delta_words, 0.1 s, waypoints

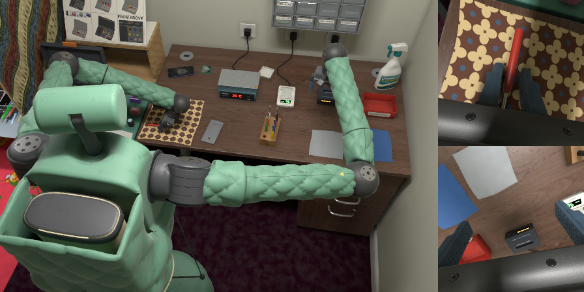R 381 1243 1156, 0 100 0, -92 0 39, 110. L -352 1493 1220, -57 82 10, 18 0 98, 23. Base. Camera 1673, -4 81 59, 100 5 0

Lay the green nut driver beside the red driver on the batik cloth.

R right 0 tipaway 0 L up 8 tipaway 0 B500500500
